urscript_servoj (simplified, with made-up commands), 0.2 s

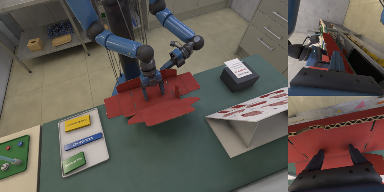R joints -34 9 88 -12 -79 35, 497 15 839, 36 0 -93, 0 100 0, 79. L joints 20 -9 90 68 -97 -12, 383 109 871, 16 -92 -35, -7 35 -94, 0. Torso joints 734. Base. Camera 931 -119 1514, -55 10 -83, 32 94 -10
right: servoj([-0.5977, 0.1487, 1.5395, -0.2083, -1.3843, 0.6084])
right: rq_move(40)
left: servoj([0.3528, -0.1574, 1.5727, 1.1838, -1.6845, -0.2030])
left: rq_move(255)
set_torso([0.734])
set_base([0.000, 0.000, 0.0000])

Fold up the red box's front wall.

right: servoj([-0.5936, 0.1524, 1.4943, -0.2011, -1.3600, 0.6126])
right: rq_move(39)
left: servoj([0.2935, -0.1153, 1.6191, 1.1130, -1.6276, -0.0985])
set_base([0.000, 0.000, -0.0002])
